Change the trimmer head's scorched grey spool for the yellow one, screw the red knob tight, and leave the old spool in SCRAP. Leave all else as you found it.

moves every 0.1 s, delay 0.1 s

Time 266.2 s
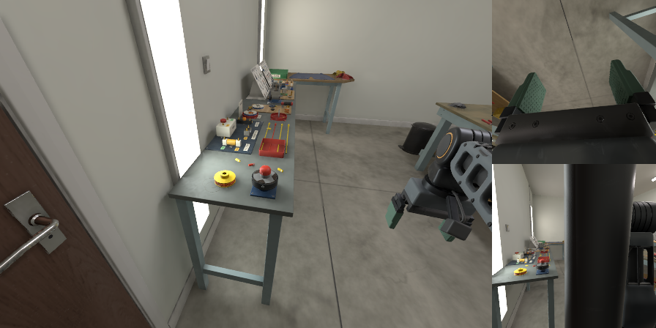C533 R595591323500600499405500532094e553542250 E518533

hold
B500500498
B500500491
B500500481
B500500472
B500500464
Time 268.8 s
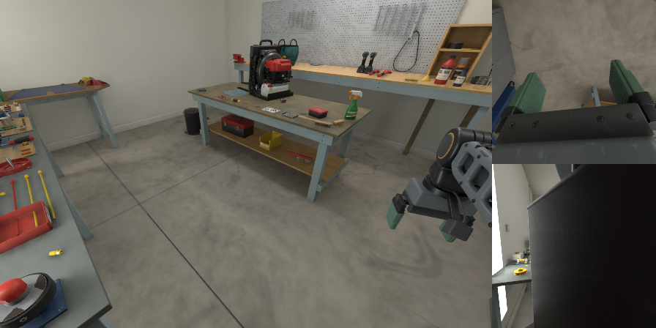C533 R595591323500600499405500532094e553542250 E518533

B500500477
B500500485
R499500501
B502500502
B506500509
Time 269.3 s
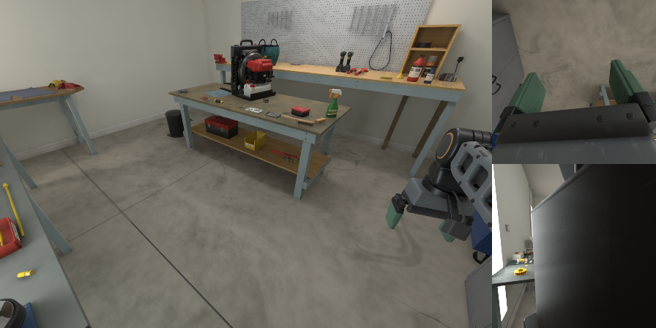C533 R595591323500600499405500532094e553542250 E518533

B511500515
B516500521
B521501526
B525501532
B529501536
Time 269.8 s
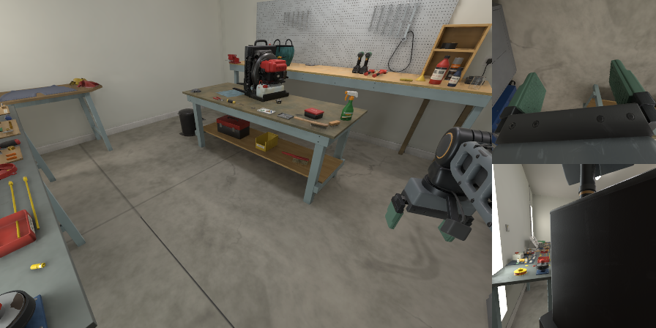C533 R595591323500600499405500532094e553542250 E518533

B534501540
R499500501 B538502546
B542502552
B545502555
B549503558
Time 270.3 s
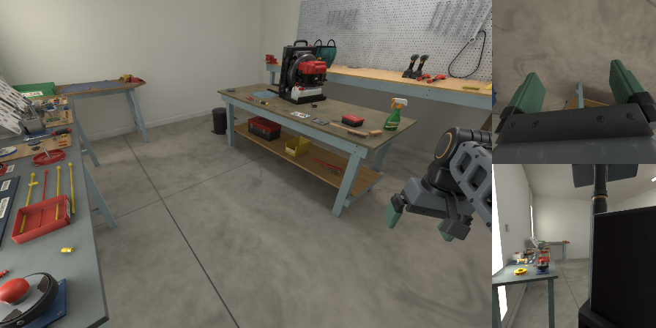C533 R594591323500600499405500532094e552542250 E518533

B552503564
B555503567
B558504570
B560504574
B562505575
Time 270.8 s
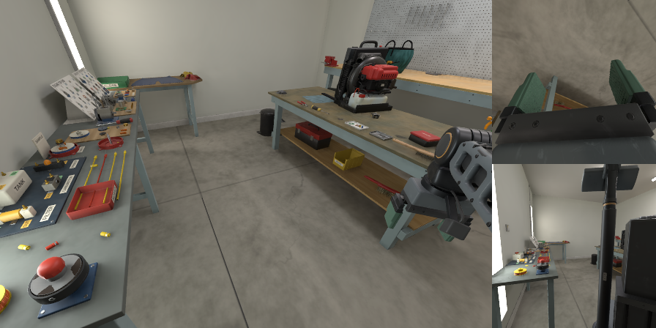C533 R594591323500600499405500532094e552542250 E518533

B564505577
B565505578
B566505579
B567505581
B568506582
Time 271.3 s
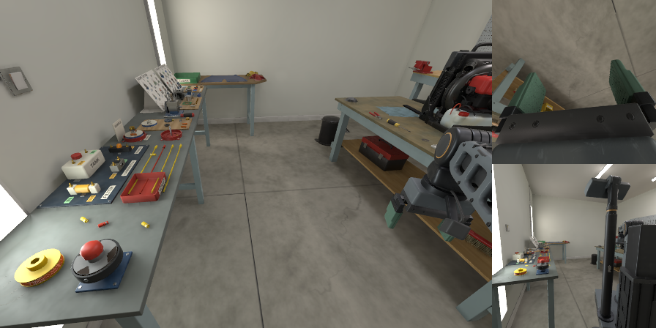C533 R594591323500600499405500532094e552542250 E518533

B568506582
B567506581
B566506579
B566506579
B565505577
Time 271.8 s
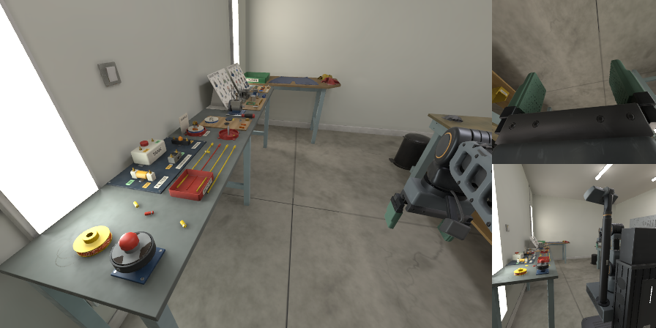C533 R594591323500600499405500532094e552542250 E518533

B563505575
B561505574
B559505571
B557505567
B554504563
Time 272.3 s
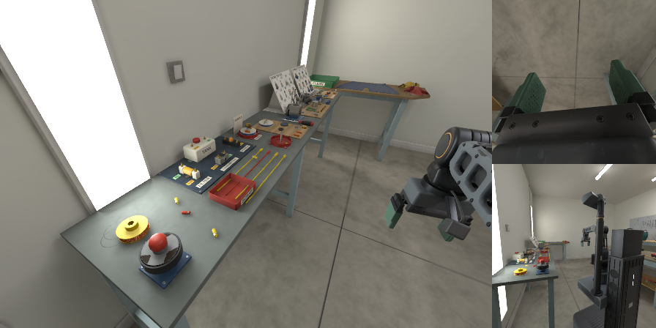C533 R594591323500600499405500532094e552542250 E518533

B550504558
B547503554
B544503550
B540503545
B536502539
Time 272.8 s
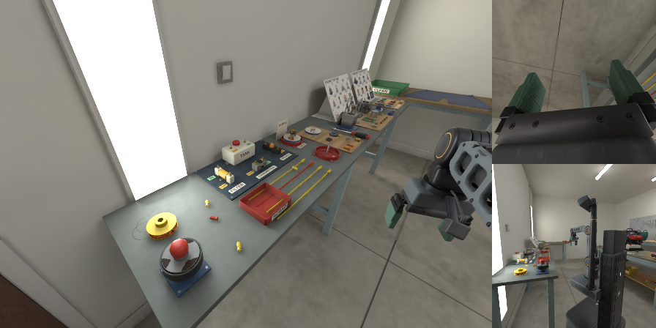C533 R594591323500600499405500532094e552542250 E518533

B532502532
B528501528
B523501523
R501500499 B519501517
B514501513
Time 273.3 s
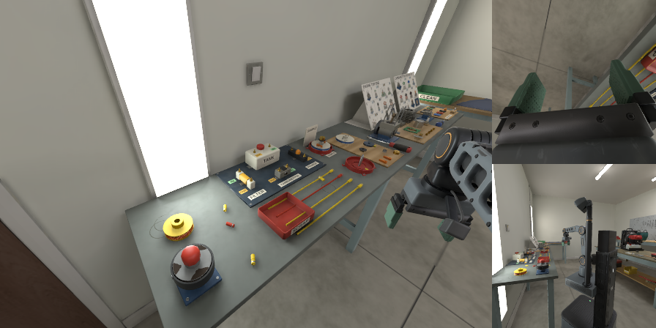C533 R595591323500600499405501532094e553542250 E518533

B509501508
B505501504
hold
hold
hold
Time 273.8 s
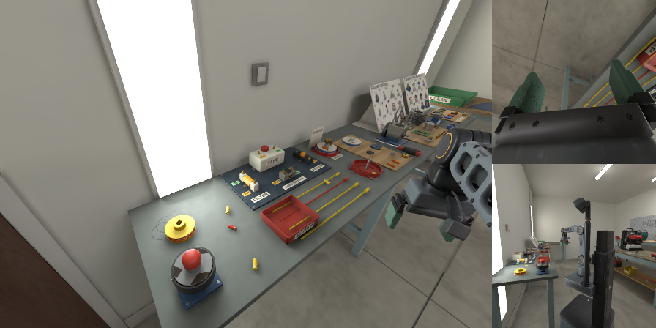C533 R595591323500600499405500532094e553542250 E518533

hold
B500500500
R500496500e500496500
R500490500e500490500
R500483500e500483500
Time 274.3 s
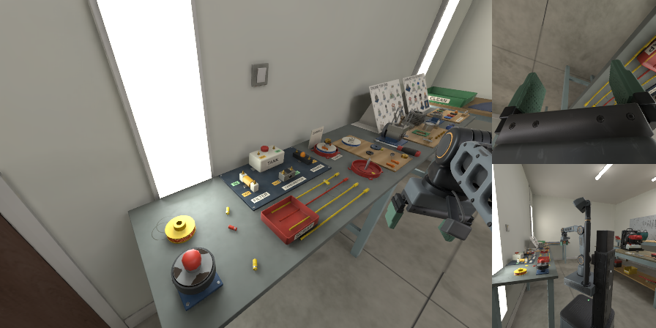C533 R595591323500600499405500532094e553542250 E518533

R500478500e500480500
R500475500e500479500
R500476500e500480500
R500479500e500480500
R500481500e500480500
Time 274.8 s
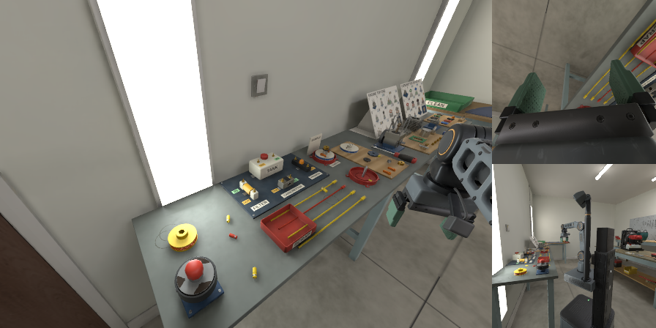C533 R595589323500600499405500532094e553542250 E518533

R500481500e500480500
R500480500e500480500
R500480500e500480500
R500480500e500480500
R500481500e500480500
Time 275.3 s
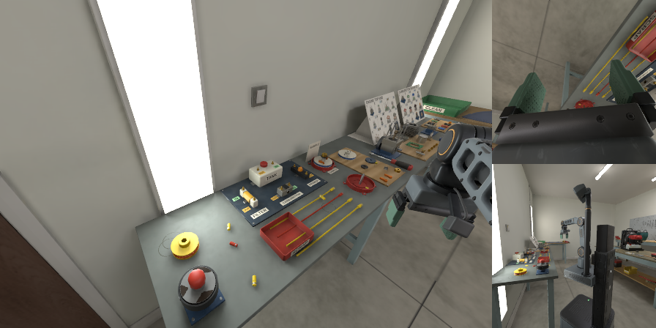C533 R595590323500600499405500532094e553542250 E518533

R500482500e500480500
R500485500e500480500
R500492500e500486500
hold
hold
